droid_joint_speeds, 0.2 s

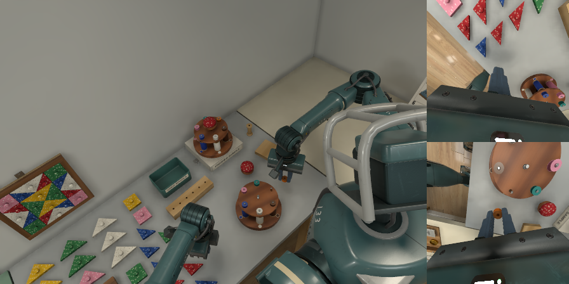R joints 93 36 -97 123 -91 85 147, 349 -99 145, -1 -1 -100, 87 50 -1, 18. L joints 106 70 -108 133 -89 84 -79, 330 261 161, 0 1 -100, 63 -78 -1, 0. Torso joints 378. Base. Camera -31 387 1089, 55 -33 -77, -63 -77 -12

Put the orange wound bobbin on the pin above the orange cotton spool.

[-0.10, -0.61, 0.02, -0.49, -0.04, -0.02, 0.13, 0.87, 0.00, -0.01, 0.00, 0.00, 0.00, 0.00, 0.01, 1.00, 0.000, 0.000, 0.000, 0.00]
